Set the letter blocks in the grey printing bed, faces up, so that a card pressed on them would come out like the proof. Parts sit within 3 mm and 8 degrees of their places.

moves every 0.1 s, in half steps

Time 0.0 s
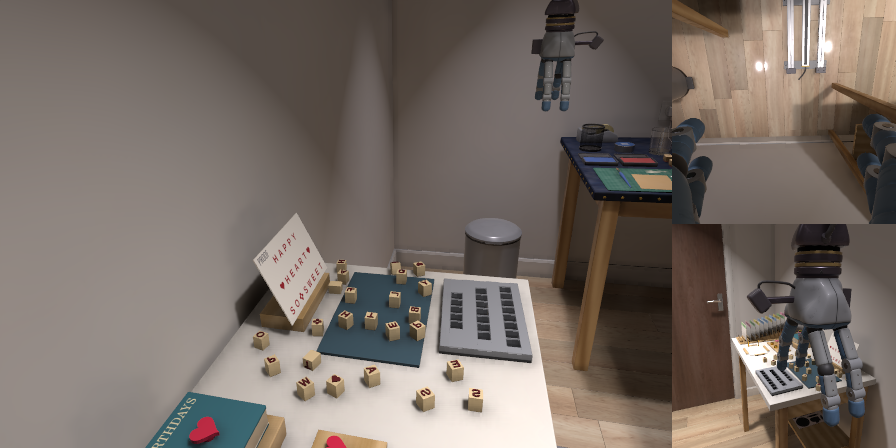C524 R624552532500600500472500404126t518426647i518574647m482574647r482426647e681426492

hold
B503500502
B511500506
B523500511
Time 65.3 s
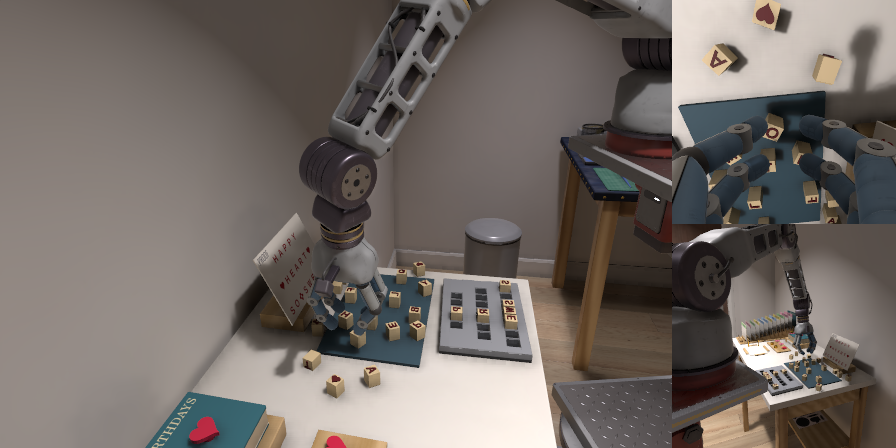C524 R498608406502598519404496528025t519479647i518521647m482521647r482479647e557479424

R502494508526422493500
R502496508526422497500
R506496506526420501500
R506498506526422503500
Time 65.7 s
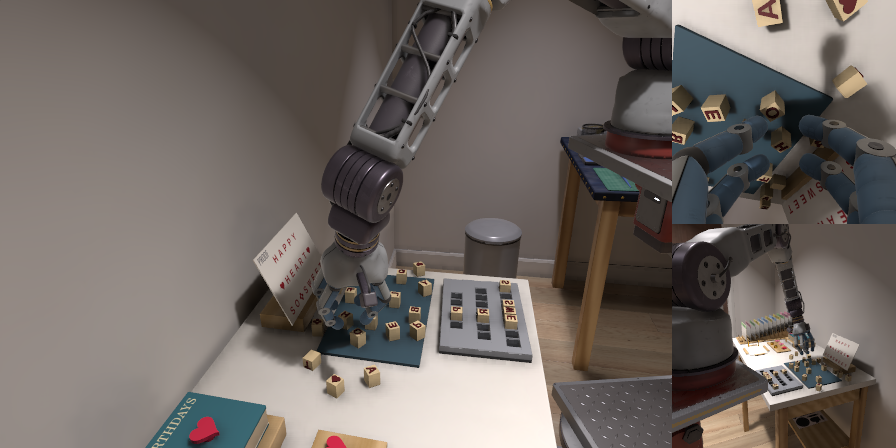C524 R499607408488593534404498471025t519479647i518521647m482521647r482479647e560479419

R508502504524428507500
R506504504520438507500
R506502500514452508500
R504502500508468506500
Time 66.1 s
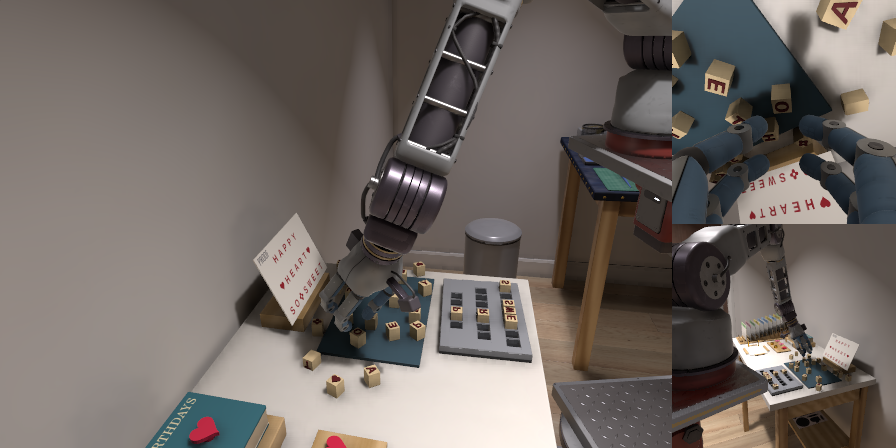C524 R499607408469587537423500436025t519479647i518521647m482521647r482479647e564475415

R502502500504484504500
hold
hold
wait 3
R500500502
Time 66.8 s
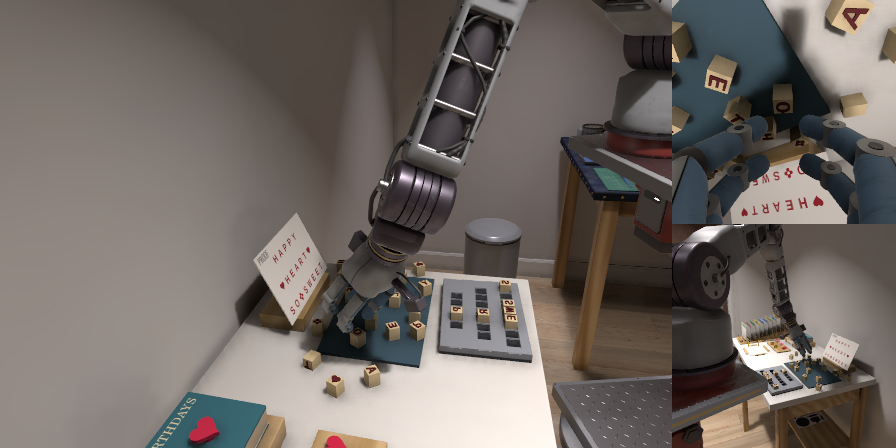C524 R499607408466587537426500433025t519479647i518521647m482521647r482479647e565475414

hold
hold
hold
R498510500500498500500
R498522500
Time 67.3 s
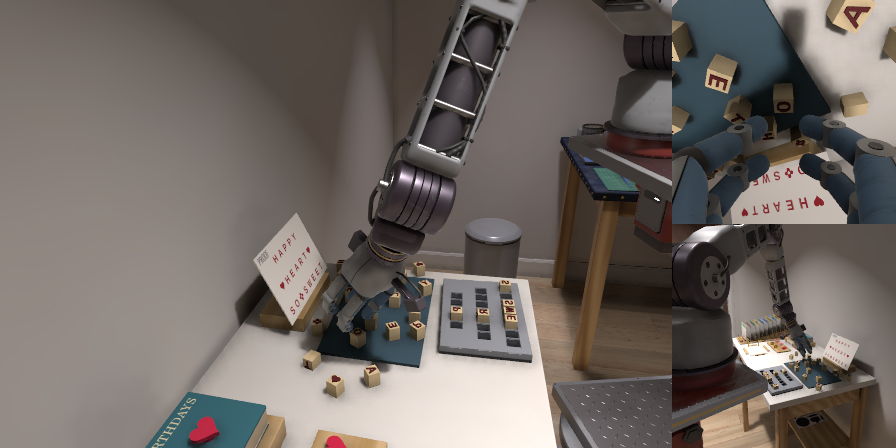C524 R499608409466587537426500433025t519479647i518521647m482521647r482479647e565475414

R498530502
R500528500
R500522500
R500516500
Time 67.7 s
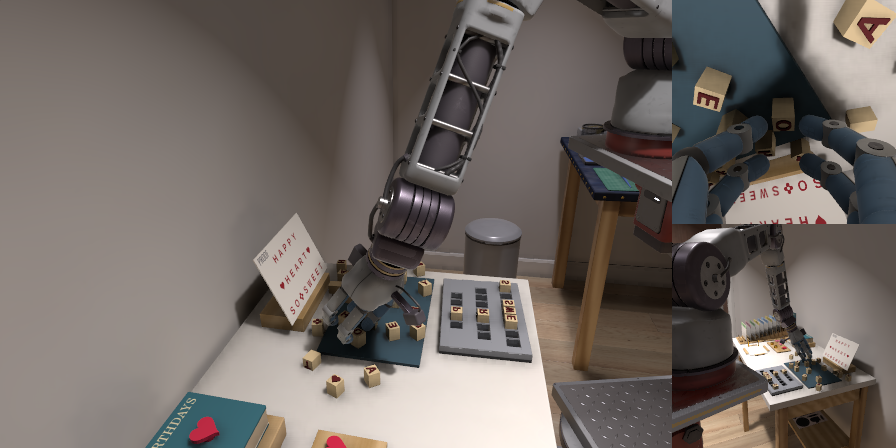C524 R499614409466587537426500432025t519479647i518521647m482521647r482479647e563479413

R500508500
hold
hold
hold
R500502500t500505500i500496500m500497500r500503500
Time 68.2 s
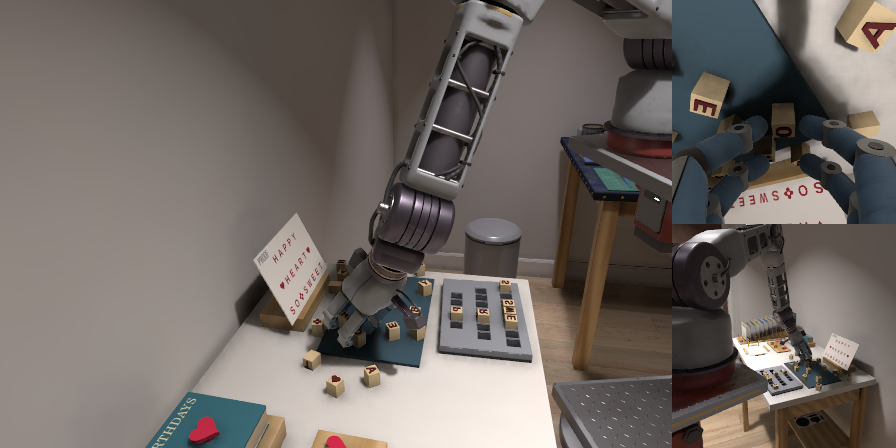C524 R499615409466587537426500432025t519479647i518521647m482521647r482479647e563480413

Rt500506500i500495500m500495500r500505500
Rt500506500i500495500r500505500
R500498500t500504500i500494500m500495500r500505500
Rt500502499i500498499m500499500r500501500
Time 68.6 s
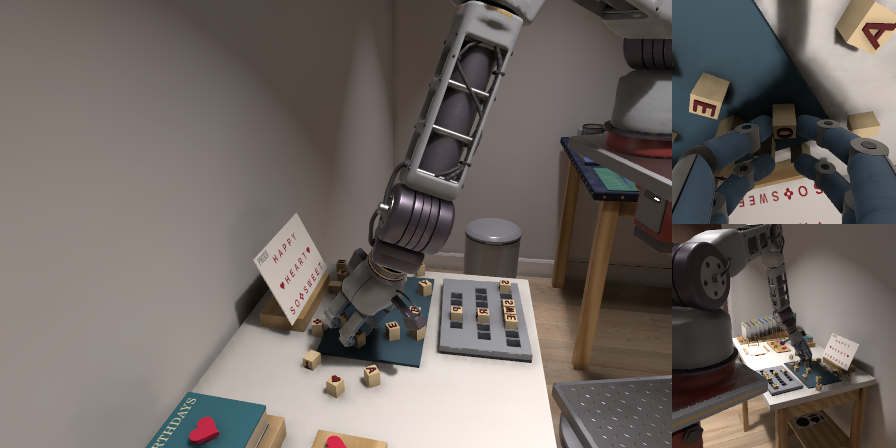C524 R499615409466587537426500432015t519485647i518516647m482515647r482485647e563480413

R500494500t500505498i500493497m500495498r500505498
R500486500t500509496i500489495m500491496r500509496
R500474500t500510496i500486494m500489495r500511495
R500464500m500492497
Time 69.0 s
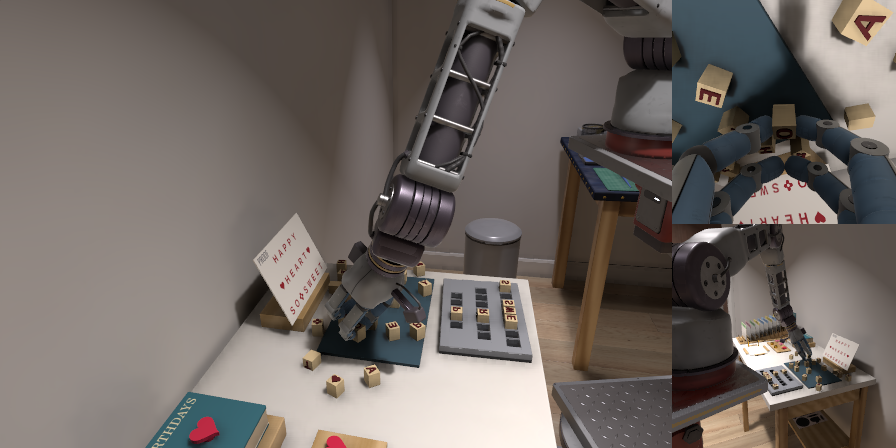C524 R499611409466587537426500432013t519486647i518515646m482507643r482493643e564478414

R504460500t500510496i500486495
R516468505500506500500
R539480515500516500500
R567486526500528500500
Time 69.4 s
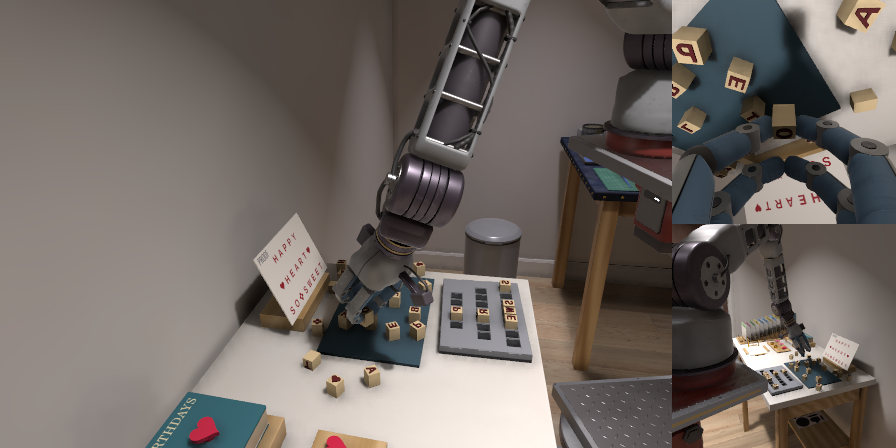C524 R504605411469587539422500438013t519486647i518515646m482506643r482493643e566472414

R595486537502538500500
R614486544502548498500
R624488548500552498500
R628492550500554500500
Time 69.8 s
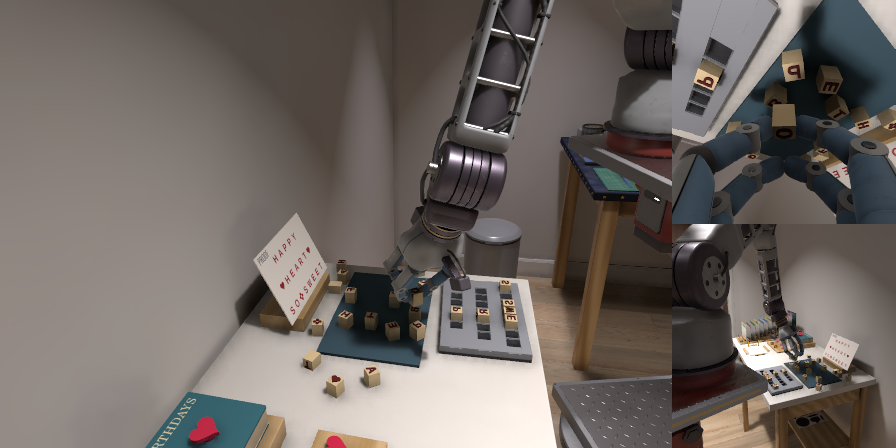C524 R528603420483587547406500466013t519486647i518515646m482506643r482493643e572464414

R630498550500554500500
R630506550500554498500
R628510548500552498500
R620514544500550498500
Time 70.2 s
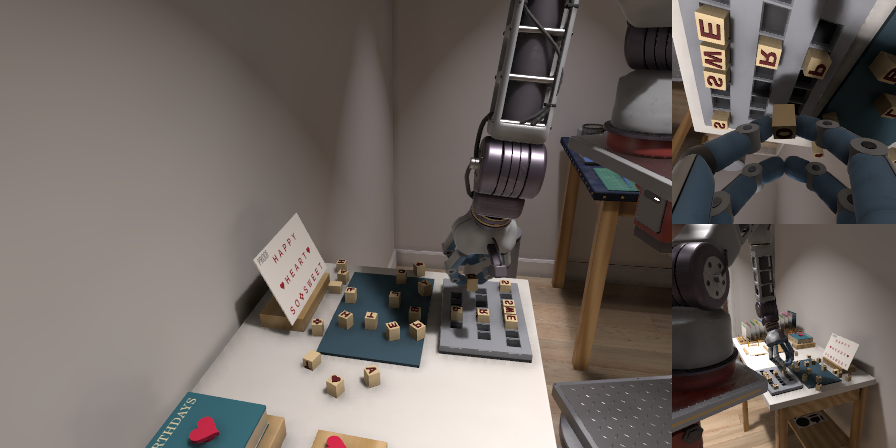C524 R554604430500587550400499502013t519486647i518515646m482506643r482493643e575459414

R605516538500544498500
R579514529500534498500
R555512520500524498500
R528506511
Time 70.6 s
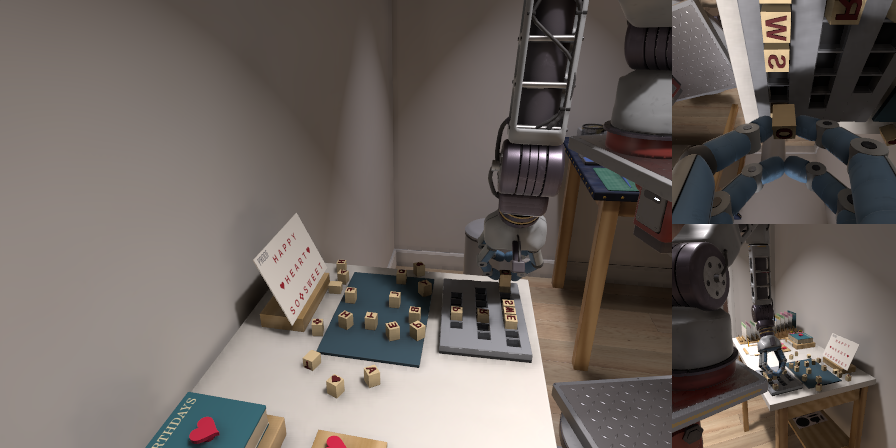C524 R570606435512587549403500524013t519486647i518515646m482506643r482493643e576459414

hold
hold
hold
R500508502
R502518502502502502500
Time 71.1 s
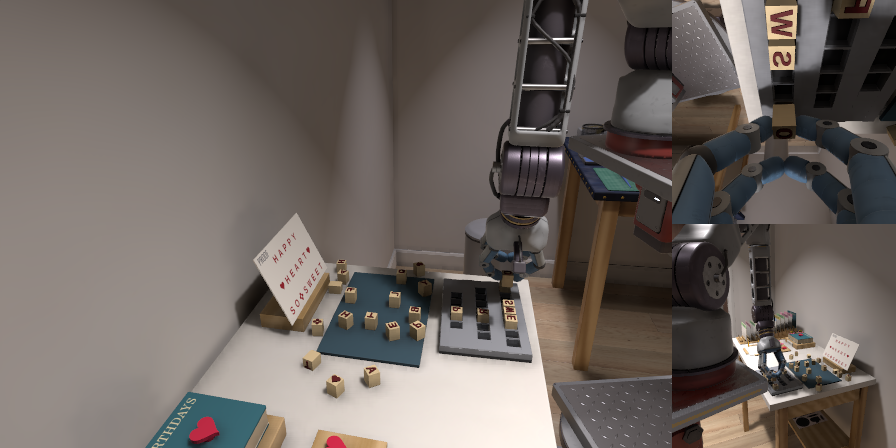C524 R570607435512587549403500524013t519486647i518515646m482506643r482493643e575459414

R502524502
R500524500
R498522500
R500520500
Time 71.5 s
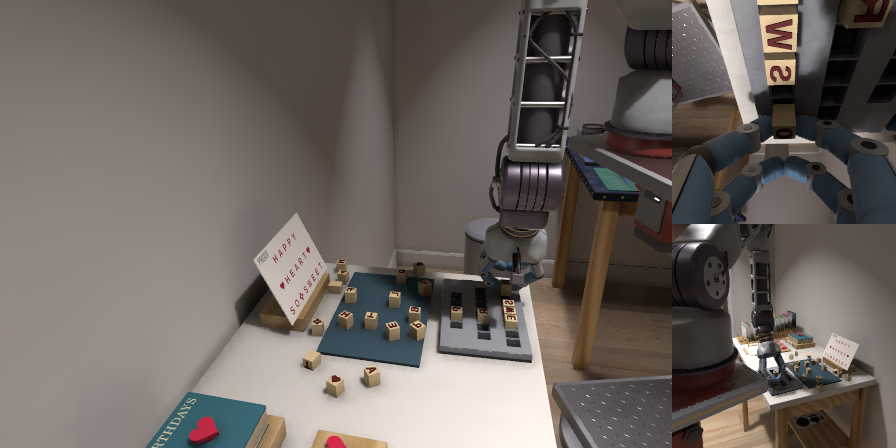C524 R570612435512586549403499525013t519486647i518515646m482506643r482493643e573464412

R500516500
R500514500
hold
hold
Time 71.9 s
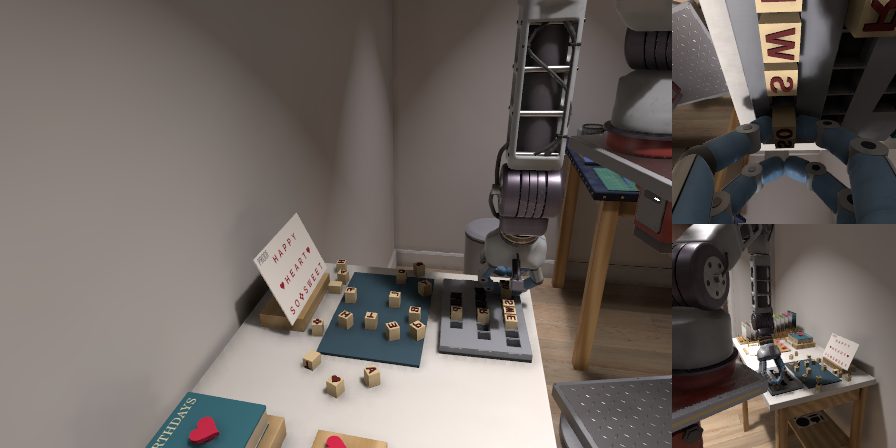C524 R570614435512586549403499525013t519486646i518515646m482506643r482493643e572466411

hold
Rt500505499i500493498m500498500r500502500
R500502500t500499500i500499500m500499500r500501500
Ri500501500m500501500r500499500
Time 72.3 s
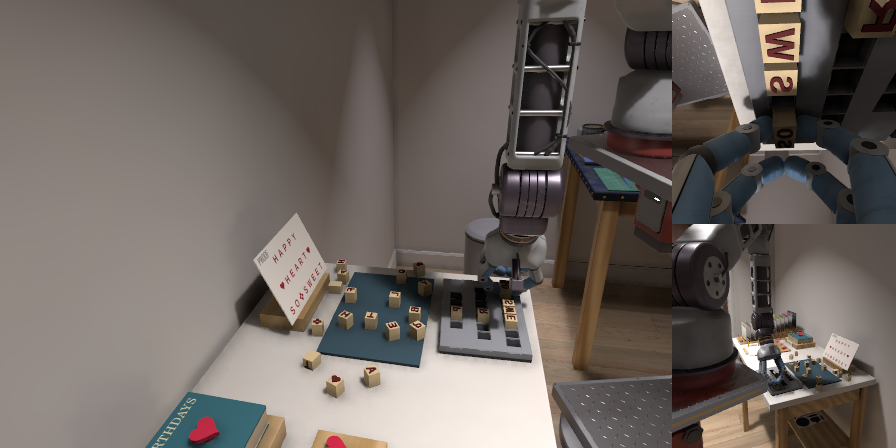C524 R570614435512586549403499525015t519486647i518516647m482507643r482493643e572466411

Rt500499500
R500500502t500499500i500501500m500502500r500499500
R500498502t500498500i500501500r500498500
R500490500t500494500i500505500m500506500r500495500
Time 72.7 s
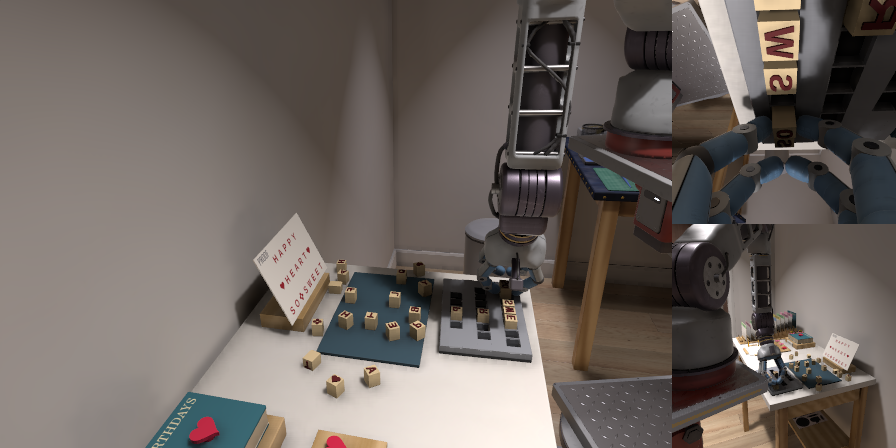C524 R570614436512586549403499525018t519483647i518518647m482509643r482491643e572466411

R500480500m500509502r500492502
R500472500i500503500m500509503r500491503
R498470500500498500500m500507503r500492503
R482476497500490500500m500505502
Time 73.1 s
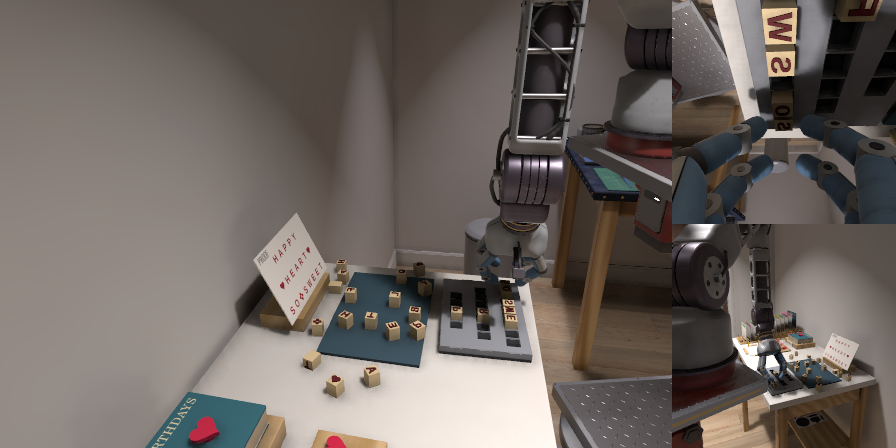C524 R570608436511586549403499524027t519479647i518521647m482518646r482481646e574461413

R460482491500482500500r500497501
R425486487500468500500m500502500
R397484482500456500500
R375484476500446500500
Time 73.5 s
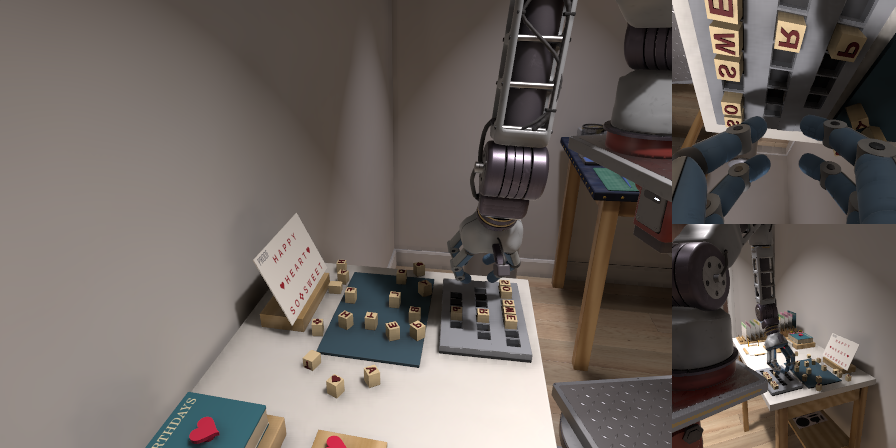C524 R553605433499587550400500499027t519479647i518521647m482521647r482480647e574460415

R367486475500442500500
R363492473500440500500
R361498473500440500500
R361504473500440502500
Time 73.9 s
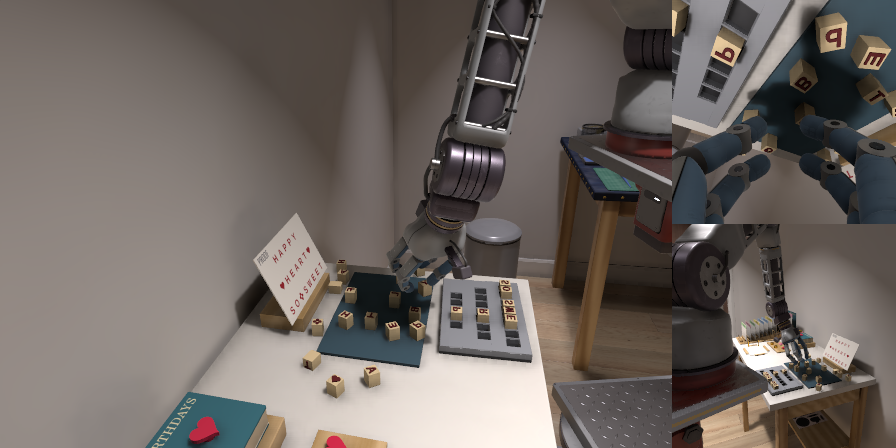C524 R525604427480587546409501459027t519479647i518521647m482521647r482480647e570462418

R363508473500440502500
R373512472500444502500
R387514476500450500500
R415514483500460500500
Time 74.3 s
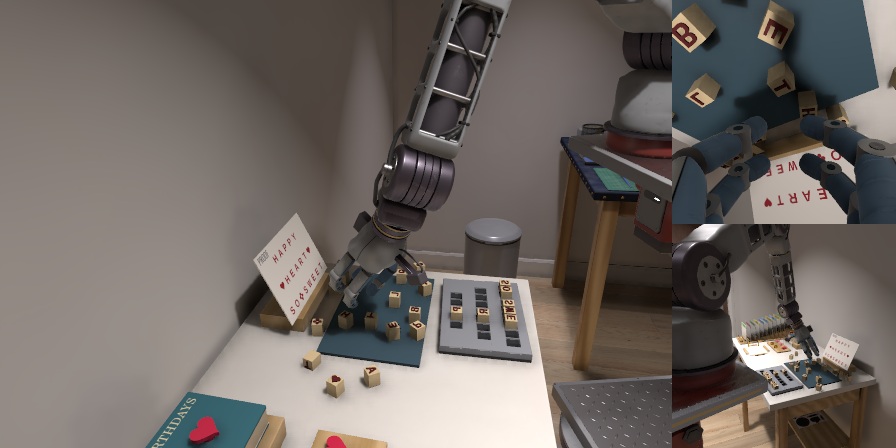C524 R500606422465587536430501429027t519479647i518521647m482521647r482480647e564469421

R442512488498472502500
R470506493498486502500
hold
hold
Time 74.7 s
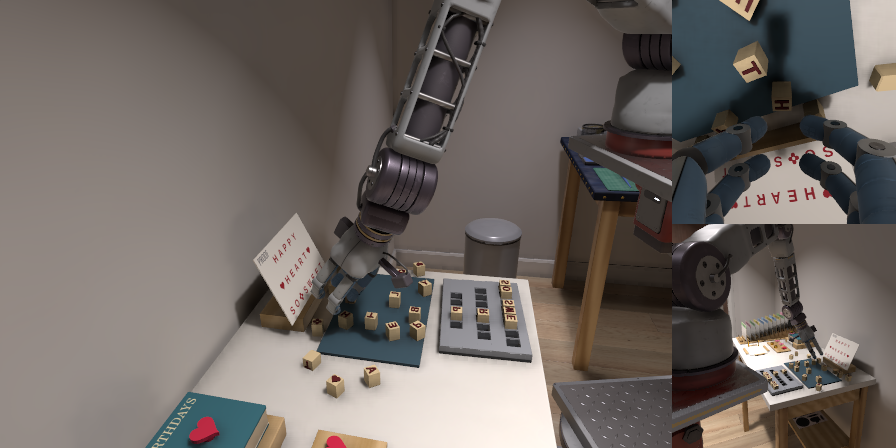C524 R494607421462587532436500423027t519479647i518521647m482521647r482480647e561472423

hold
hold
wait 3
R502512500
R502522500500502500500
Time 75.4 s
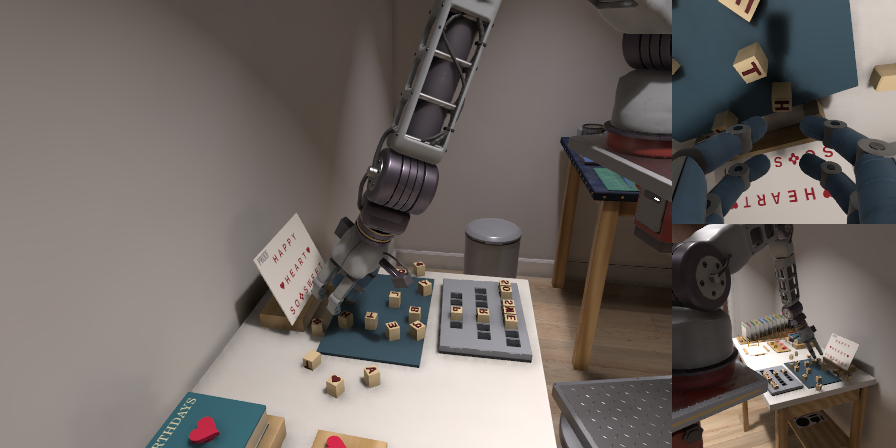C524 R494608421461587532436500423027t519479647i518521647m482521647r482480647e561472423

R502530500
R500528500
R500524500
R500518500
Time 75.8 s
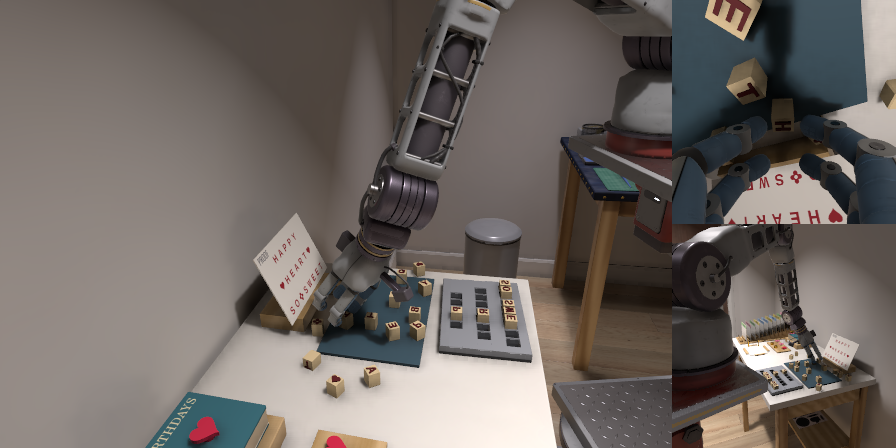C524 R494614421462587532436500423027t519479647i518521647m482521647r482480647e559477422

R500508500
hold
hold
Rt500502500i500498500m500498500r500502500
R500502502t500505500i500495500m500495500r500505500
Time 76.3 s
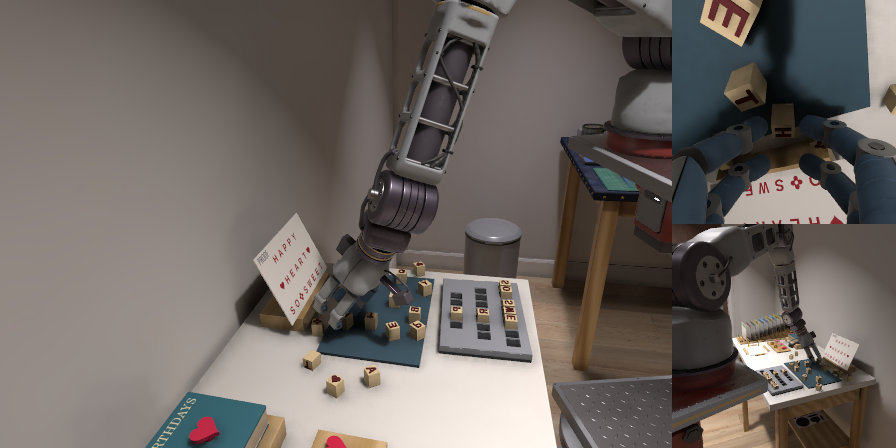C524 R494615421462587532436500423025t519480647i518521647m482520647r482480647e559478422

Ri500495500
R500500500t500505500i500495500m500495500r500505500
Rt500502500m500498500r500502500
R500494500t500504499i500494498m500495498r500506498
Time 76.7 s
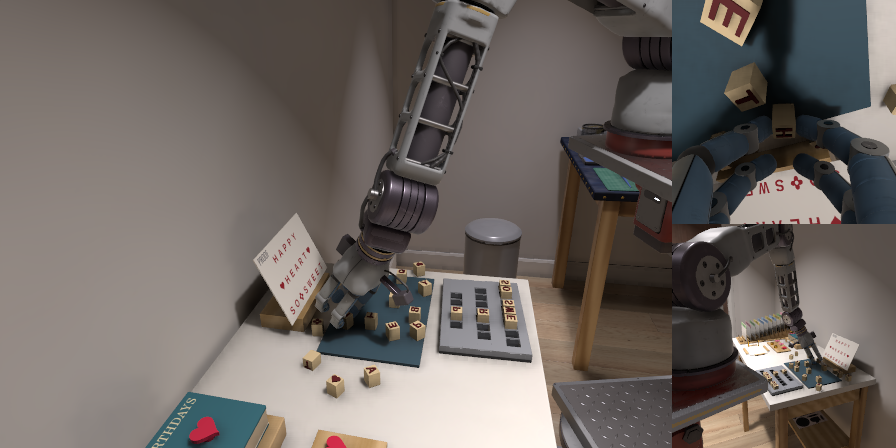C524 R494615421462587532436500423016t519484647i518516647m482515647r482485647e559478422

R500484500t500507497i500489495m500491496r500510496
R500474500t500509496i500486494m500488495r500512495
R500464500i500488495
R504460502500502500500t500509496i500487495r500505498
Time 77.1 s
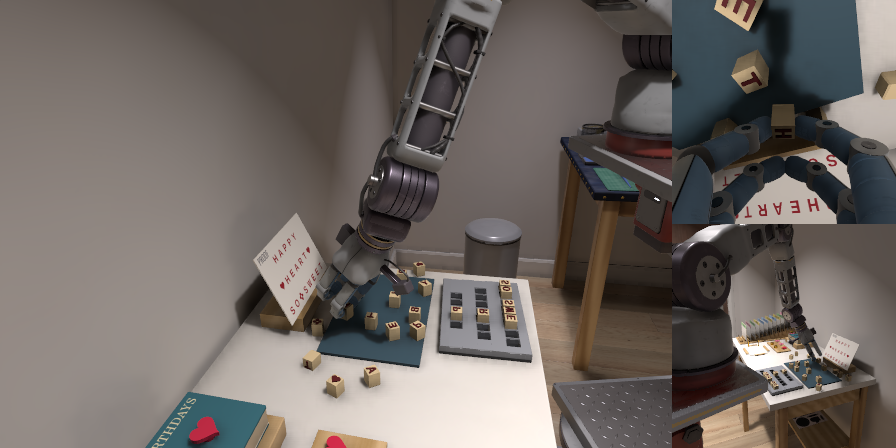C524 R494609421462587532436500423013t519486646i518515646m482507643r482494643e560474422

R518466505500510500500t500509497
R542480509500522500500
R575484517500540500500
R605484524500554498500
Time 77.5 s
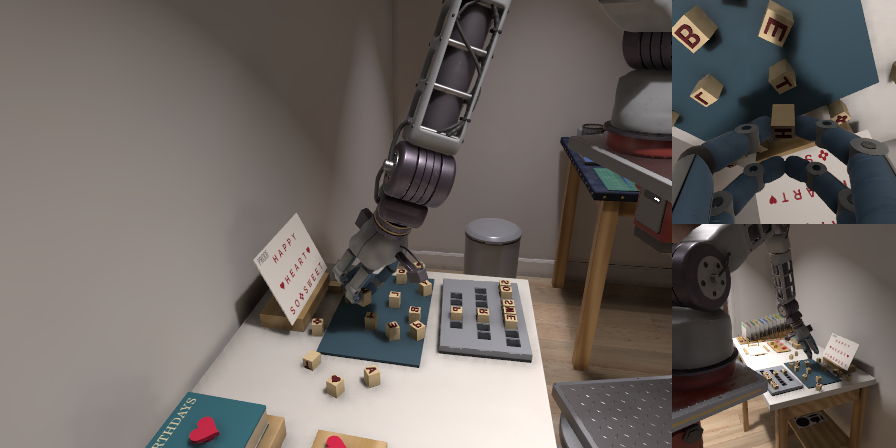C524 R505604424468587539422499438013t519486646i518515646m482507643r482494643e564468422

R627486530502564498500
R641492531502570498500
R645498531500574500500
R645506531500574500500
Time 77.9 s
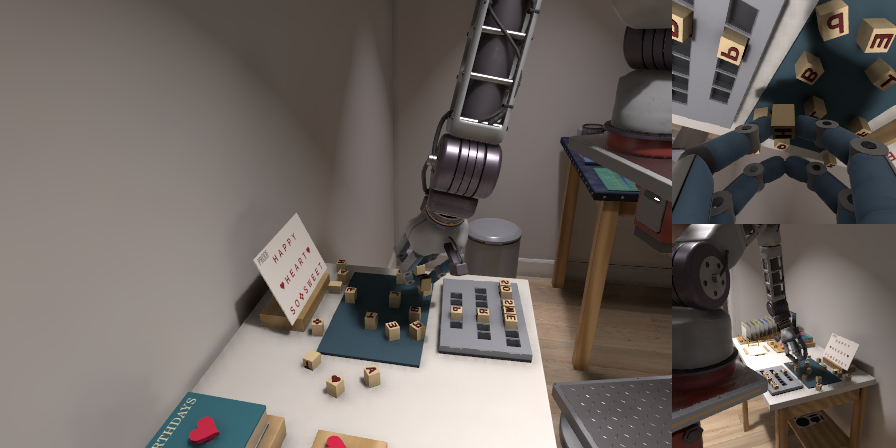C524 R534603430490587549402499481013t519486646i518515646m482507643r482494643e570461419

R633512529500570498500
R619516526500562498500
R591516519500548498500
R562514512500532498500
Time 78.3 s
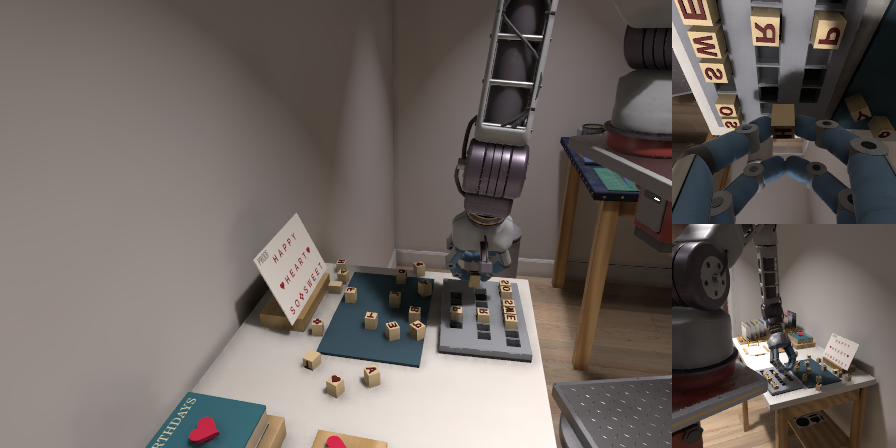C524 R556606434509587549402500519013t519486646i518515646m482507643r482494643e572460417

R532508507500518498500
R512504504
hold
hold
hold
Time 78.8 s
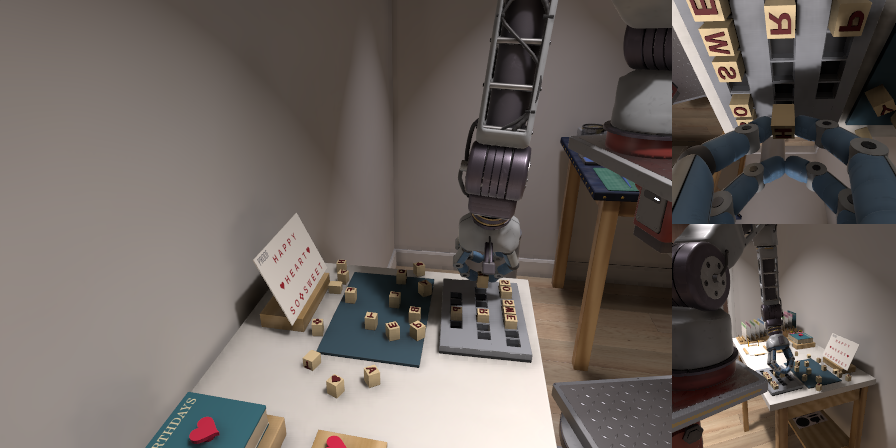C524 R559606435513587549403500525013t519486646i518515646m482507643r482494643e571460417

hold
R498508500500500498500
R498516502500502496500
R500522502
R500524500
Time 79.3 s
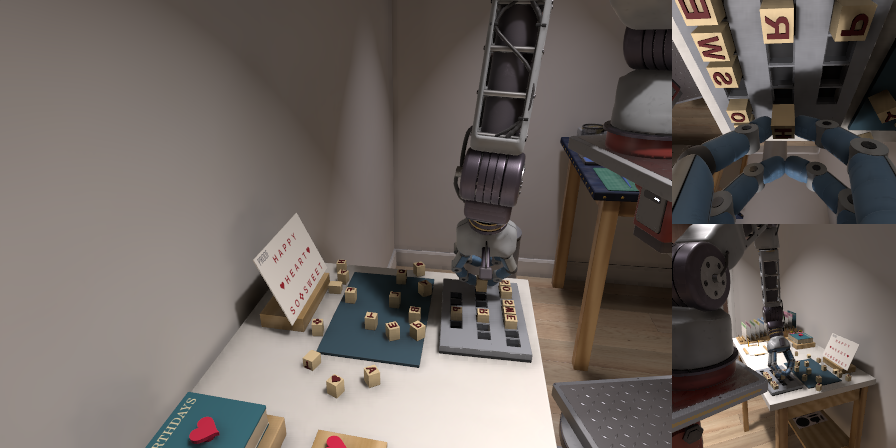C524 R559609435515586548403502526013t519486646i518515646m482507643r482494643e570463417

R500524498
R500520500
R500514500t500510496i500488496
R500512500
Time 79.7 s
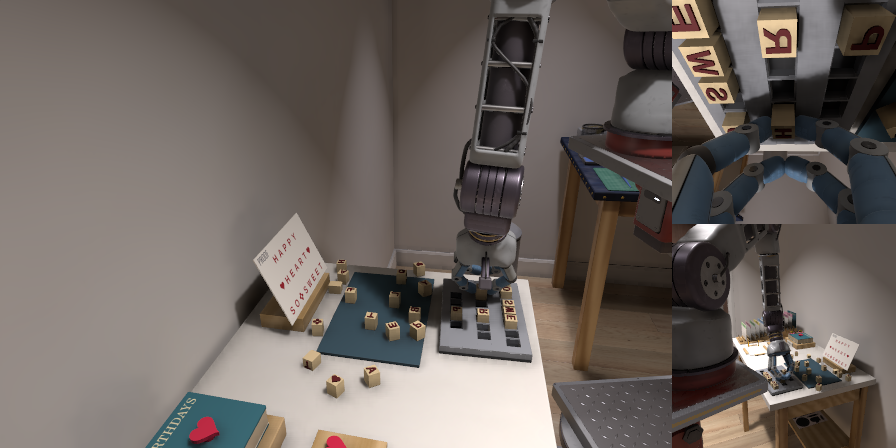C524 R559613435515586548403502525013t519486646i518515646m482507643r482494643e568467416

R500508500
hold
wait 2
Rt500505498i500493498m500497499r500502499
R500502500t500501500i500499500m500499500r500501500
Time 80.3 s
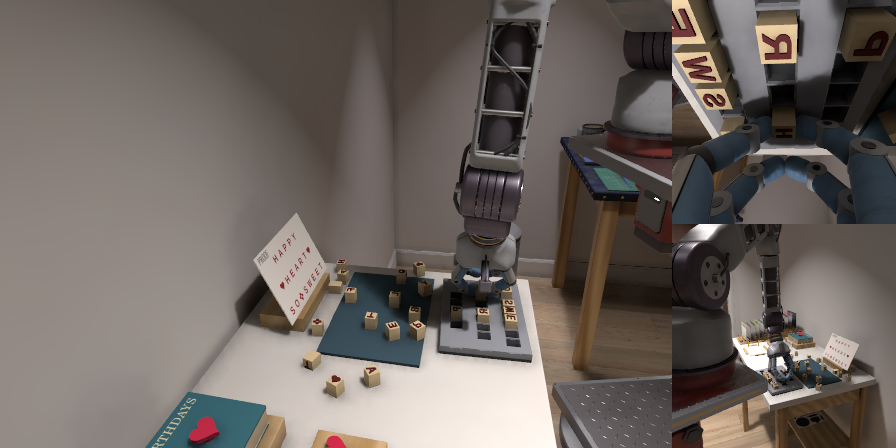C524 R559614435514586548403502525013t519486646i518515646m482507643r482494643e568468416

Rt500499500i500501500m500501500r500499500
R500500500
R500498500t500500499i500502500m500501500r500499500
R500496500t500499500m500501500r500499500
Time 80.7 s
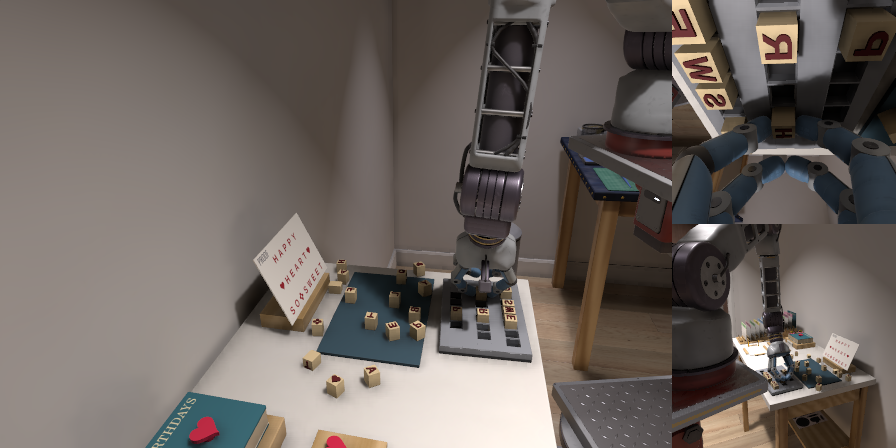C524 R559614435514586548403502525017t519484646i518517646m482508643r482493643e568468416

R500490500t500496500i500505500m500504500r500496500
R500482500t500495500m500508502r500490502
R500472500i500503500m500510502r500489502
R496470500500498498500m500508502r500491502
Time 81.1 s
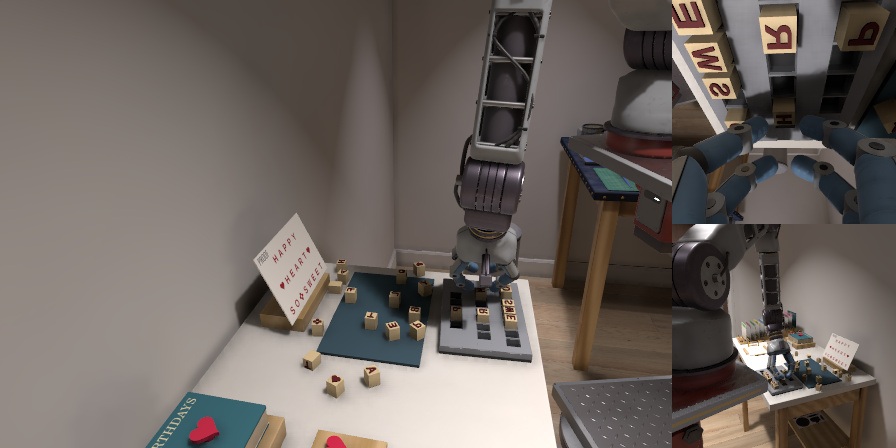C524 R559611435515586548403502525026t519479646i518521646m482515645r482485645e569465417

R480474497502488498500m500505502
R458484491504476500500m500503501r500497501
R425486483508456500500m500502501
R397486476510440502500
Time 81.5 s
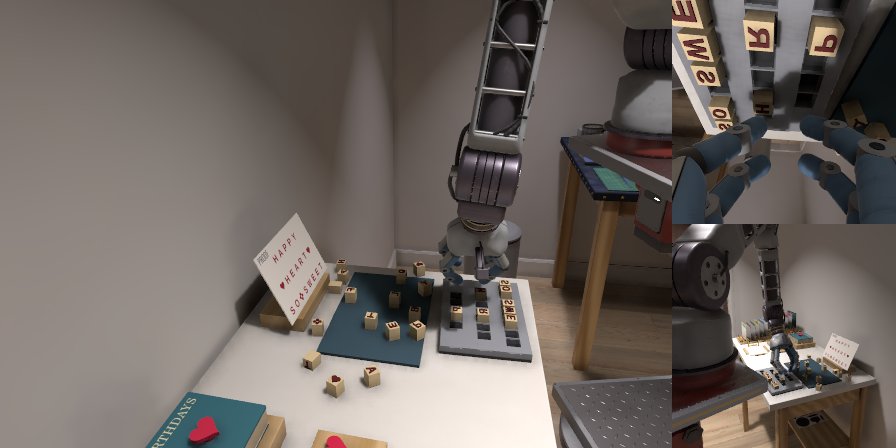C524 R551606434507585552400502509026t519479646i518521646m482520646r482480646e570463417

R377486470514428504500
R367488467514422506500
R363494465514418508500
R363498467512416510500
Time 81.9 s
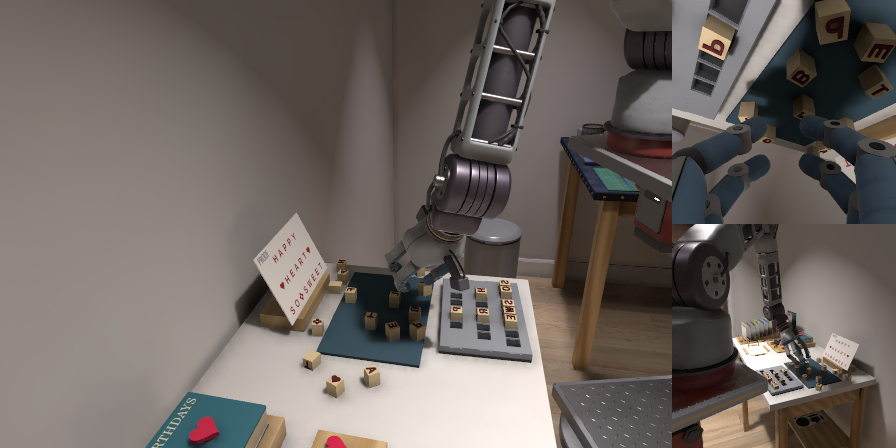C524 R524604428476580555409502458026t519479646i518521646m482521647r482480646e570467414

R363506467512416512500
R365510467510418512500
R377516468506424512500
R393516474504432512500
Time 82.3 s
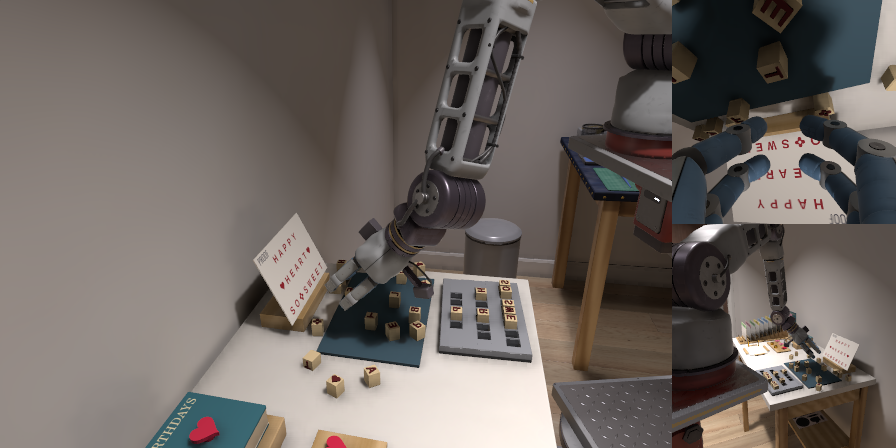C524 R496605421444573538445501417026t519479646i518521646m482521647r482480646e564473417

R419516481502446510500
R444512488502462508500
R472508493500480504500
hold
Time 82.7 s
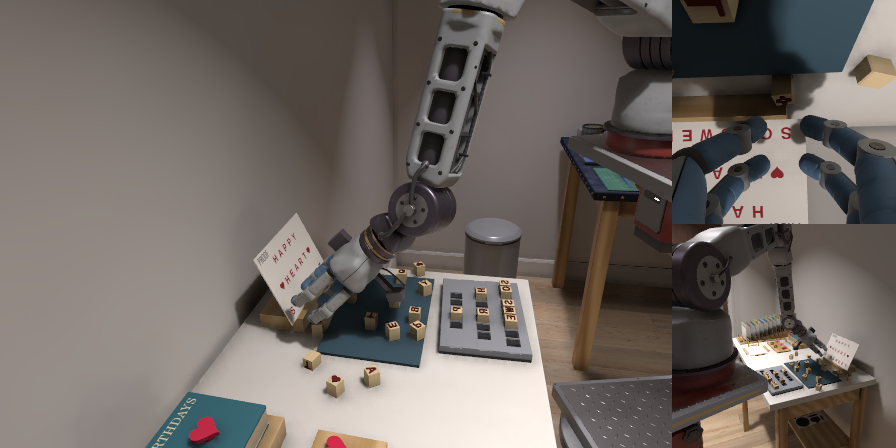C524 R483608417432569522470501405026t519479646i518521646m482521647r482480646e560477421

hold
hold
R498512502
R498524502500502500500
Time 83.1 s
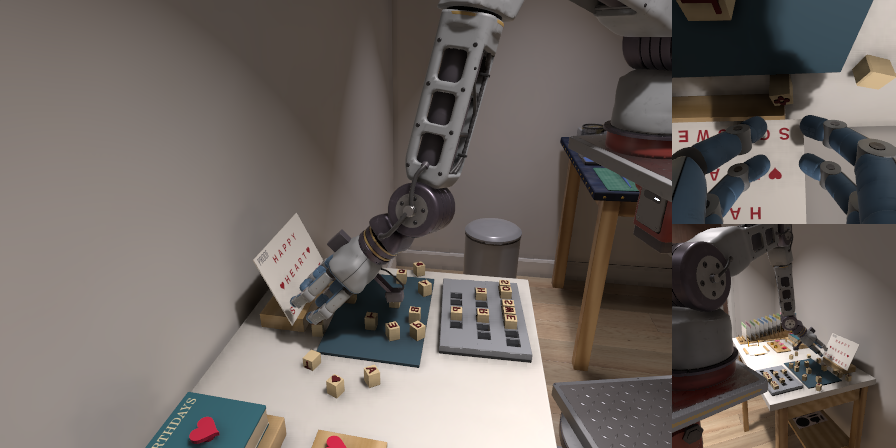C524 R483608417431569521471500404026t519479646i518521646m482521647r482480646e559478421

R500532502
R500530500
R500524500
R500518500
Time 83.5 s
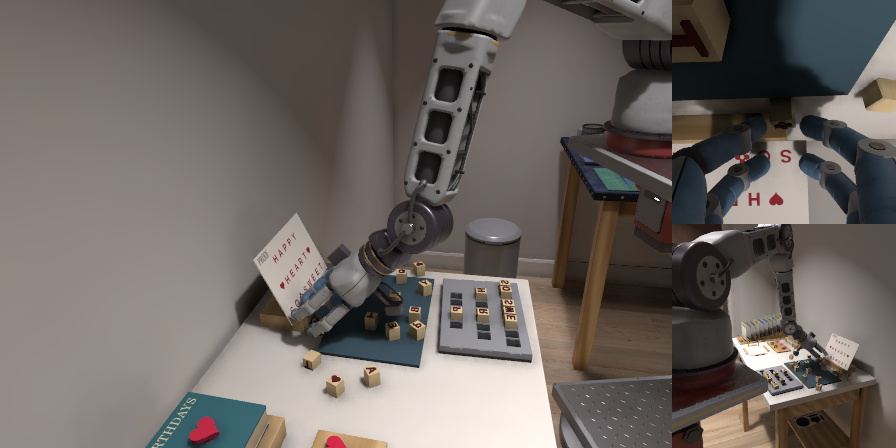C524 R482614418432569522470500405026t519479646i518521646m482521647r482480646e558483420

R500508500
hold
hold
hold
Rt500503500i500497500m500496500r500503500
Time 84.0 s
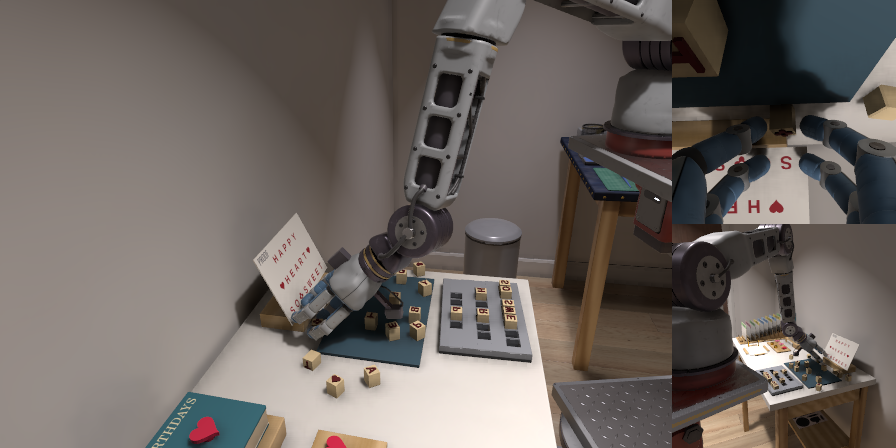C524 R482615418431569522470500405026t519479646i518521646m482521647r482480646e557484420

R500502500t500504500i500495500m500495500r500504500
Rt500504500m500495500
R500500500t500504500i500495500m500495500r500504500
R500496500t500504500i500495500m500496500r500504500
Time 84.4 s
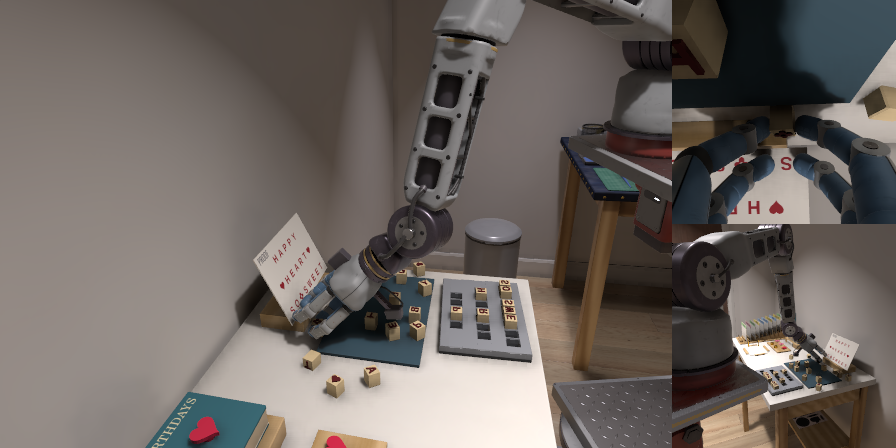C524 R482615418431569522470500405017t519484647i518516647m482515647r482484646e557484420

R500494500t500499500i500499500r500504500
R500484500t500503499i500495498m500496498r500503499
R500470500t500506497i500490496m500492496r500507497
R500454500t500510496i500487494m500489494r500510495
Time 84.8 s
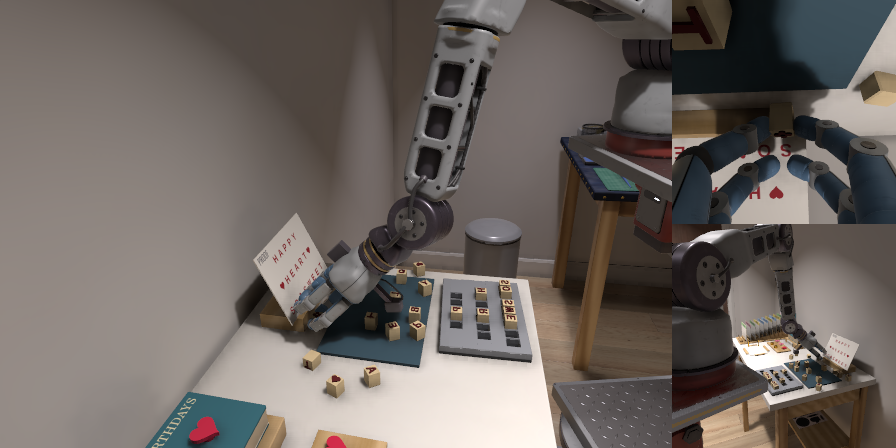C524 R482611418431569522470500405014t519485646i518515646m482508644r482490644e558482421

R504452502500502500500i500488495m500491497
R518464503500510500500i500487495r500505498
R538480505500522500500
R568486508500542500500
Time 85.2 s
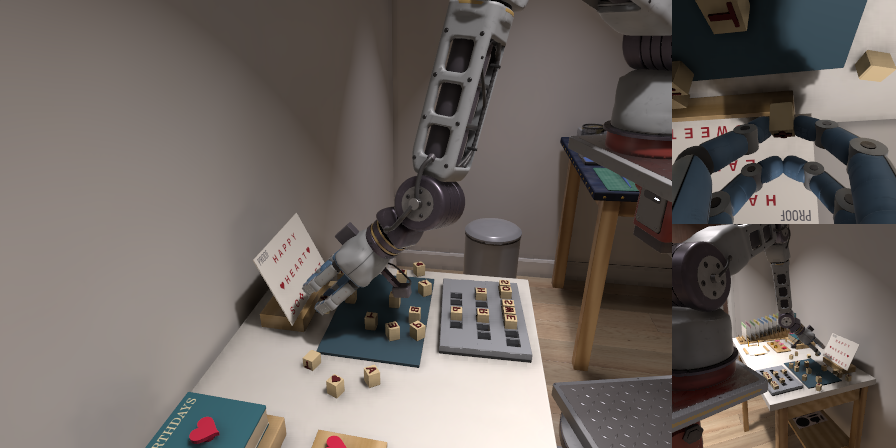C524 R488605419434569529460500408014t519485646i518514646m482505643r482492643e561475420

R594486511500558500500m500496498
R616488512500568500500
R627490514500574500500
R631492516500578498500
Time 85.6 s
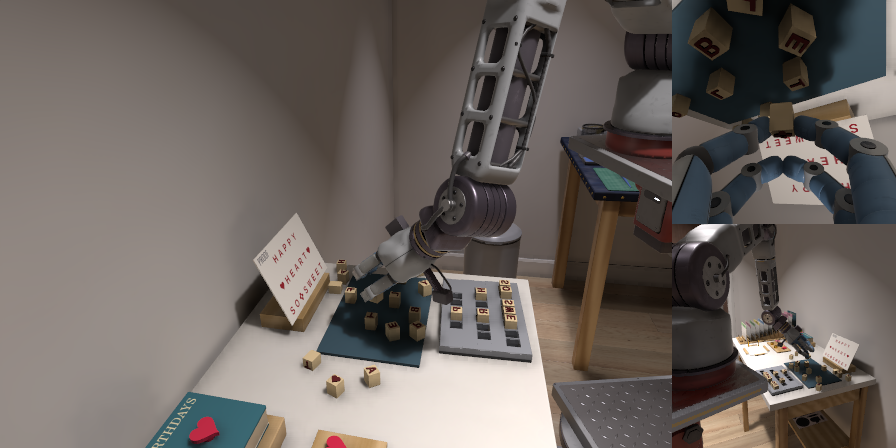C524 R512602422454569555423499437014t519485646i518514646m482505643r482492643e569472410

R633496517500580498500
R631500518500580498500
R633504515502580498500
R631508516502580498500
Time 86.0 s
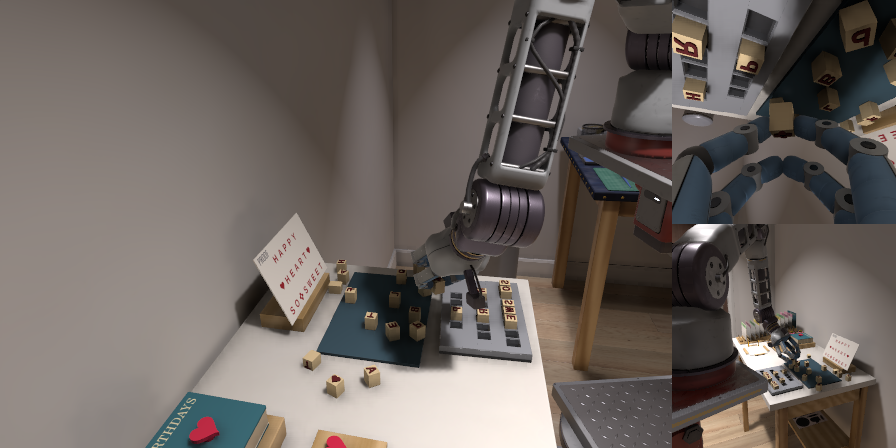C524 R539602426490570571401500486013t519485646i518514646m482505643r482492643e574471405

R629512516500578498500
R621514516500572500500
R606514512500566500500
R580514509500552498500
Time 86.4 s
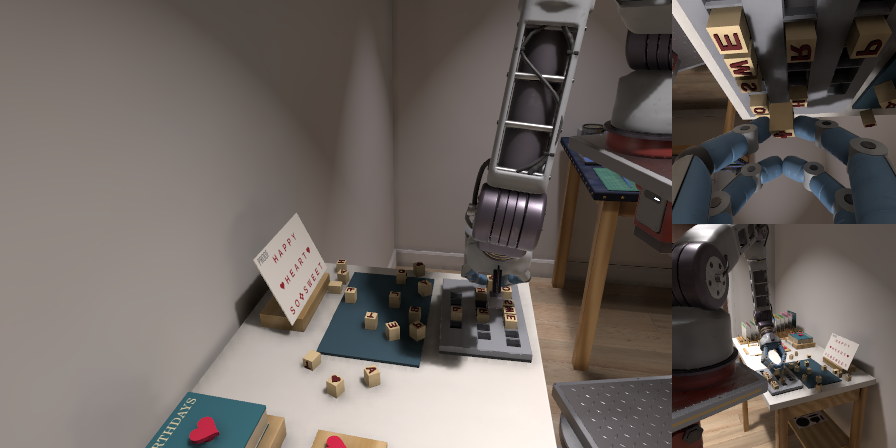C524 R564604428523570568406499533013t519485646i518514646m482505643r482492643e574472405

R554510508500536498500
R530506505500518498500
hold
R500502500500502500500
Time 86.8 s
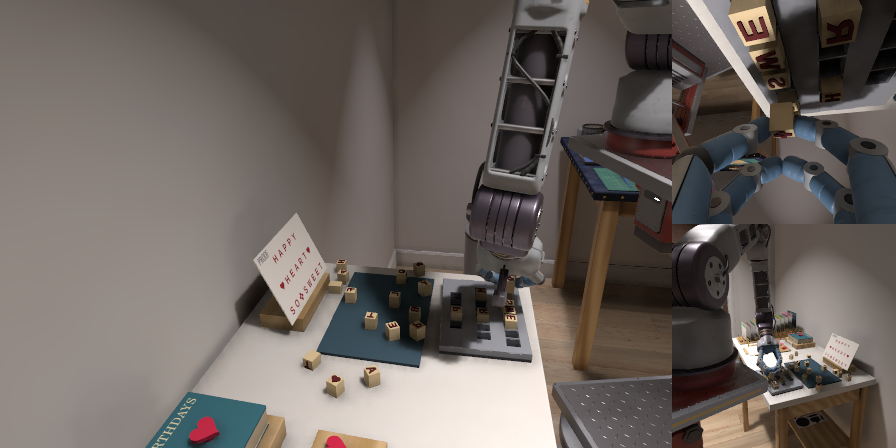C524 R569605429531569565410500543013t519485646i518514646m482505643r482492643e572472406

R498500500
hold
hold
hold
R500508502500490500500
